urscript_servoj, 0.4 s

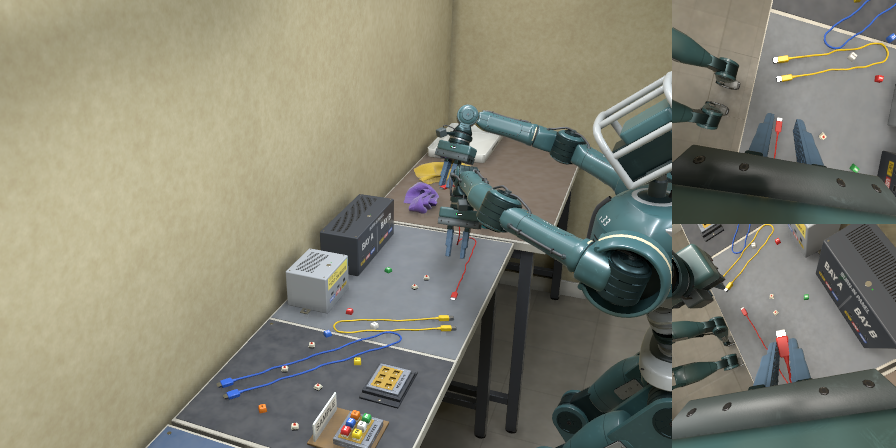R joints 100 36 -84 51 115 -90 -59, 615 -236 254, 10 50 -86, 98 -21 -1, 15. L joints 103 -13 -109 51 104 -104 154, 500 -19 150, -4 41 -91, 100 9 -1, 28. Torso joints 340. Base. Camera -75 1617 1066, 45 -78 -43, -87 -49 -3
servoj([1.7421, 0.6264, -1.4623, 0.8843, 2.0157, -1.5669, -1.0361]) # right
rq_move(221) # right
servoj([1.7978, -0.2183, -1.8999, 0.8879, 1.8105, -1.8154, 2.6889]) # left
rq_move(189) # left
set_torso([0.340])
set_base([0.000, 0.000, 0.0000])

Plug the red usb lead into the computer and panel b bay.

servoj([1.7498, 0.6211, -1.4576, 0.8510, 2.0119, -1.5795, -1.0441]) # right
rq_move(255) # right
servoj([1.6629, -0.3181, -1.9933, 0.7351, 1.7947, -1.7279, 2.6863]) # left
